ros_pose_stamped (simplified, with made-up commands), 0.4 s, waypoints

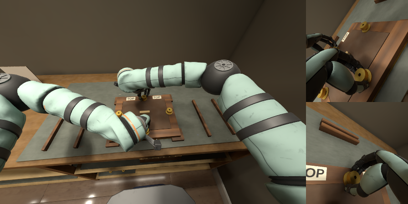R 584 -1 55, 0 0 -100, 78 -62 0, 32, tips 12 17 104, 21 62 105, 5 62 105. L 386 -1 55, -1 1 -100, -95 30 1, 23, tips 13 -20 104, 20 -56 106, 5 -54 105. Base. Camera 184 -7 462, 66 -8 -75, -9 -100 2
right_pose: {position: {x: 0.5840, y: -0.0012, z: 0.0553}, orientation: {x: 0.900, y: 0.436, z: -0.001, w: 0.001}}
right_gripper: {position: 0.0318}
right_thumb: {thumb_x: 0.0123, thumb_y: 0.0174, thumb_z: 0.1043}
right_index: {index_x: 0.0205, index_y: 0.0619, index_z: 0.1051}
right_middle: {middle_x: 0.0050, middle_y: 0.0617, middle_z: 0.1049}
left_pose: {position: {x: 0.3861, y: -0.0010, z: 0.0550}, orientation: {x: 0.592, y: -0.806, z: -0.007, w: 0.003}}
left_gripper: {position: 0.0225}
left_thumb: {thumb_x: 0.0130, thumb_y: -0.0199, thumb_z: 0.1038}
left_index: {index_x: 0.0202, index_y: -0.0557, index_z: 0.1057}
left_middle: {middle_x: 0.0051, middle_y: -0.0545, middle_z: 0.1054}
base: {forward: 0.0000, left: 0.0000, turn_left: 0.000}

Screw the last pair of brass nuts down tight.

right_pose: {position: {x: 0.5842, y: -0.0017, z: 0.0553}, orientation: {x: 0.648, y: 0.761, z: -0.001, w: -0.002}}
right_gripper: {position: 0.0329}
right_thumb: {thumb_x: 0.0125, thumb_y: 0.0172, thumb_z: 0.1043}
right_index: {index_x: 0.0203, index_y: 0.0630, index_z: 0.1050}
right_middle: {middle_x: 0.0050, middle_y: 0.0625, middle_z: 0.1049}
left_pose: {position: {x: 0.3861, y: -0.0009, z: 0.0554}, orientation: {x: 0.163, y: -0.987, z: -0.004, w: 0.003}}
left_gripper: {position: 0.0057}
left_thumb: {thumb_x: 0.0139, thumb_y: -0.0333, thumb_z: 0.1008}
left_index: {index_x: 0.0193, index_y: -0.0467, index_z: 0.1028}
left_middle: {middle_x: 0.0051, middle_y: -0.0476, middle_z: 0.1026}
base: {forward: -0.0001, left: -0.0002, turn_left: 0.000}
